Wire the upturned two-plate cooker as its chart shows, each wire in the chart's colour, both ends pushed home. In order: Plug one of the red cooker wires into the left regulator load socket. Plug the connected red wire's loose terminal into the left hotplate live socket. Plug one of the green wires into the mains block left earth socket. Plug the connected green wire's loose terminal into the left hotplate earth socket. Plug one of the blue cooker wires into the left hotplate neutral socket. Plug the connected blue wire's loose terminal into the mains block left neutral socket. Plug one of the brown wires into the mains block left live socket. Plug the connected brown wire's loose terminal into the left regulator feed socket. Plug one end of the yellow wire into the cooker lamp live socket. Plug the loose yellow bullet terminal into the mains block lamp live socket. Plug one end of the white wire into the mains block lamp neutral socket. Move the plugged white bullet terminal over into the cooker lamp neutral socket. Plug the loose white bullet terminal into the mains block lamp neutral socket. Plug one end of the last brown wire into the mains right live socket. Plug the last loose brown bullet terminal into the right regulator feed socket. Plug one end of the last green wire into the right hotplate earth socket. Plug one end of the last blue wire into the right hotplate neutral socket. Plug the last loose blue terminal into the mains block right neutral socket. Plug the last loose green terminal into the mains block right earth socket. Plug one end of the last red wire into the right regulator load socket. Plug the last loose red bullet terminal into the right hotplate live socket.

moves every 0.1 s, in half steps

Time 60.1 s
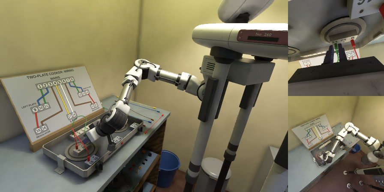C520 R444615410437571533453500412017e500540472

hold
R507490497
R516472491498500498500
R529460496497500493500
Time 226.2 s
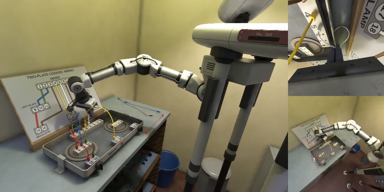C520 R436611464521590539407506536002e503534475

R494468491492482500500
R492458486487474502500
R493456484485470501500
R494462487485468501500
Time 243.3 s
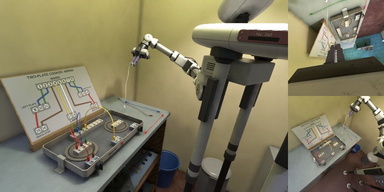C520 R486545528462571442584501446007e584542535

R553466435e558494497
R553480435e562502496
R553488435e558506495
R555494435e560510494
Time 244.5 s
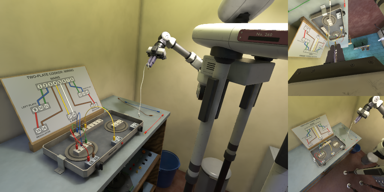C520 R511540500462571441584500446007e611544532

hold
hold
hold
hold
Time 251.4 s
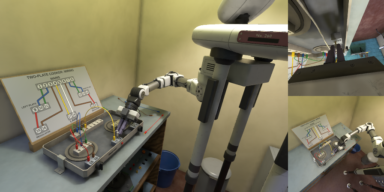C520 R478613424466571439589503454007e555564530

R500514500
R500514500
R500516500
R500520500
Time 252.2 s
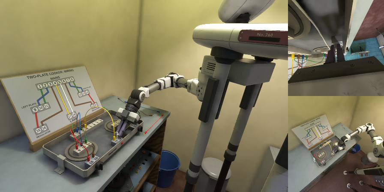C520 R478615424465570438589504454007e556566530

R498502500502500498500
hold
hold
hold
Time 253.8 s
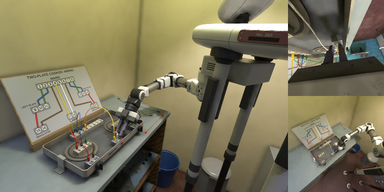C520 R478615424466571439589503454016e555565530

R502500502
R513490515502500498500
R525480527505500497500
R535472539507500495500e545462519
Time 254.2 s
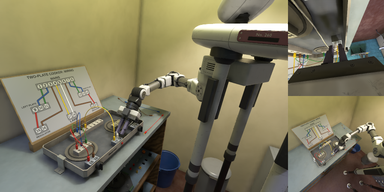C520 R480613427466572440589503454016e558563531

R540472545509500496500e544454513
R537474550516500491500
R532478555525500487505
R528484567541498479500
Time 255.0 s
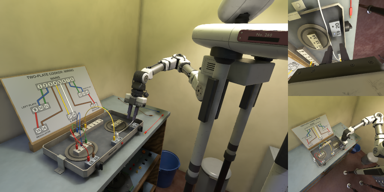C520 R492605453488598482590503457023e559531529

R522488588561498467500e443466468
R521490582559498469500e442492474
R518490573554498472500e445500477
R515492558543500478500e457504481
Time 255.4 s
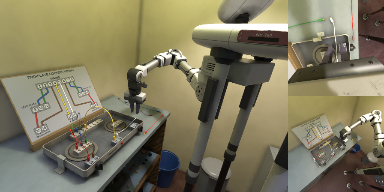C520 R497603469508597521591501459023e549526523

R512494543532500484500e470502486
R505498525518500491500
hold
hold
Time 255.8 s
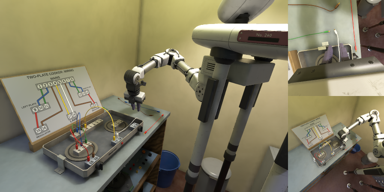C520 R498602475515592535591501459023e546526521

hold
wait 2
R500502500
R500504500
hold
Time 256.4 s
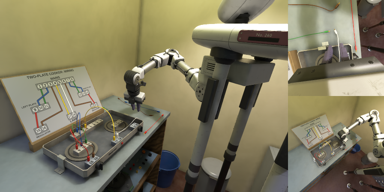C520 R498602475515592535591501459023e545526521

hold
hold
R508510512498496498500
R516524523498494498500
R525538540498492500500
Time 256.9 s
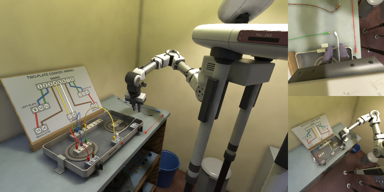C520 R499604477515592535592499461023e547528523

R526546544498492502500
R523548541498492500500
R519548530498494500500e524516513
R511546518500496500500
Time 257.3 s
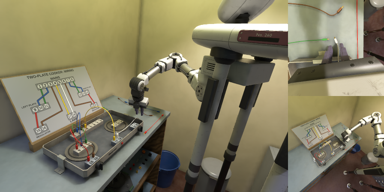C520 R504615485513593534594499466023e555532527

R506540511
R501524504
hold
hold
R500500498
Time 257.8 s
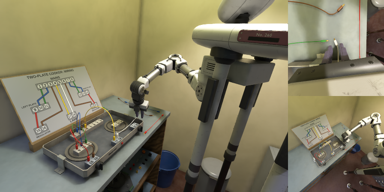C520 R504619486513593535594499466023e555534528

hold
R502506502500496500500
R503516505502492498500
R504526509504488499500
R504534511504486499500
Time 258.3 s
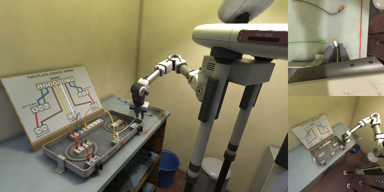C520 R505622487512592536596499471023e554535528

R504532513504488499500
R502526511
R501514506500498500500
R500506502
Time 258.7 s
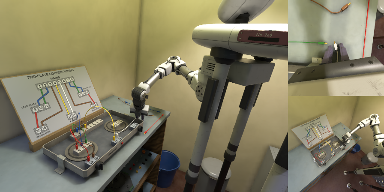C520 R505627489511592539597499476023e554538528

hold
R500500500
R500500500500500500477
hold
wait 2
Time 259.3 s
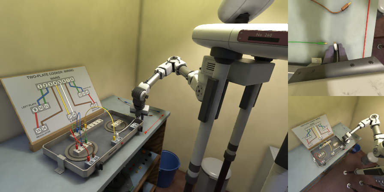C520 R505627489510592538597499476011e554538529

hold
hold
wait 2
R500478500
R498456500496500499500
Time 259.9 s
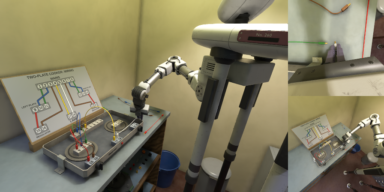C520 R505626489510592538597499476007e555537529

R491440494490498500500e521464498
R480436488484496499500
R465430479476492497500
R450426472468490496500
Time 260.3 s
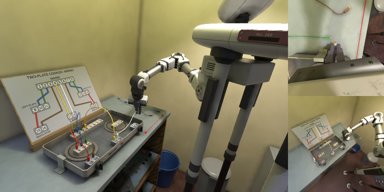C520 R501612486510596526598495480007e559532529

R436432463460488494500
R423442454456486495500e470526496
R413458446454484497500e451538490
R407472443453484499500e442546486
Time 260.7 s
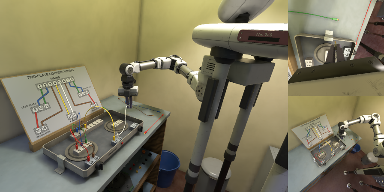C520 R487601478513599502599488491007e554536528

R404486440455486499500e432556481
R402494440457486502500e431560476
R402498440457488502500e425560467
R402500440456488504500e426560461
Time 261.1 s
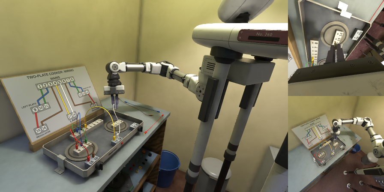C520 R468599466514595473599486505007e540547523

R402504440456488504500e427558455
R403506442458488506500e427560447
R403512442458488506500e430558439
R409518445460490508500e435556436
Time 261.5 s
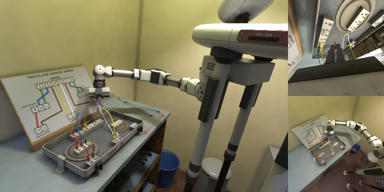C520 R446600453516581444598493518007e525559512

R422528452464492507500e447550439
R440534464473496505500
R463542479483498503500
R483544491493498503500
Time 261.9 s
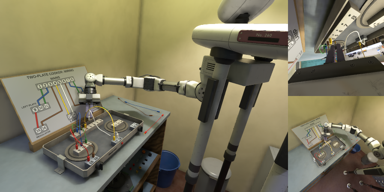C520 R436607446516571431598499522007e516568501

R496532499
hold
hold
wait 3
R500504500
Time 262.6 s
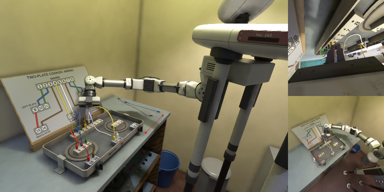C520 R436610446516571431597500523007e515570500

R500510500
R500514498
R500512498
R500512500
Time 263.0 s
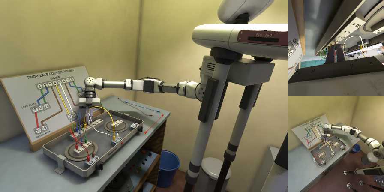C520 R436612446516571431597500523007e516571500

R500512502
R500514500
R500516500
R500520500
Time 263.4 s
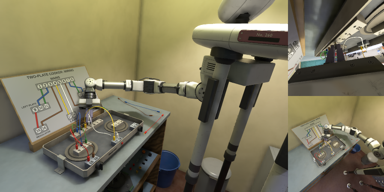C520 R436613446516571431597501523007e516572500

R500522500e502500500
R500526500
R500524500
R500528500
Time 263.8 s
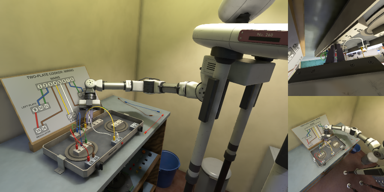C520 R436615446516570430597501522007e515572499

R500534500
R498504502500500500500
R498504500502500498500
hold
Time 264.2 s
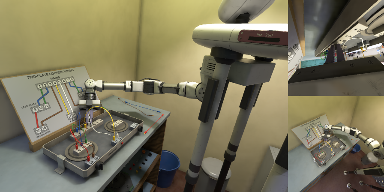C520 R436615446516569430597500523007e515573499

hold
hold
hold
R500502500504502501500
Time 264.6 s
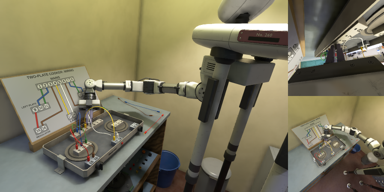C520 R436615446516570430597500523007e515572499

R500498500
hold
hold
R500498500500500500510
R500498500500500500509
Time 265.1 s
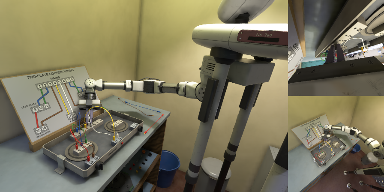C520 R436615446515571431598500522007e516572500

hold
hold
R499492506
R497474518502500502500
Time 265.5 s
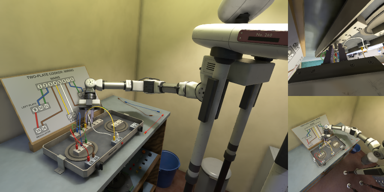C520 R435614447515571431598500522016e516572500

R497460534505498505500
R503460549511498506500e508466520
R509474569518498510500e520464532
R517486589526496515500e534464545
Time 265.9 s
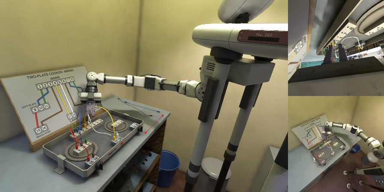C520 R436607456513576437597503523016e518566504

R522496604531496518503e546464554
R525498611535494521500e552464555
R527500613537494519500e557468552
R526500615539494520500e556468548
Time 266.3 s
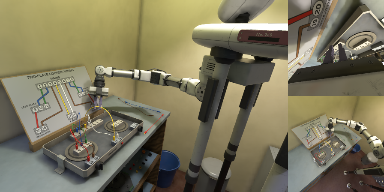C520 R440606477503590456595510528016e528559515

R526502615539494520504e558464546
R526500615539492520500
R528502616537492518500
R526498615537494518500
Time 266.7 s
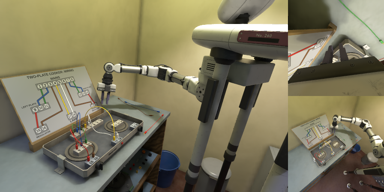C520 R446607500492598481592515536020e540553523

R526500615540494516500e559476530
R526500615540492516500e560470526
R528500616540492516503
R528500616540494516500
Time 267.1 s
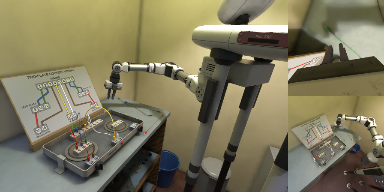C520 R451607523481598506588514544020e552548529

R526498615540494514500
R527502613540494514500e556486517
R527504613540494514500e554486515
R529510614542494512500
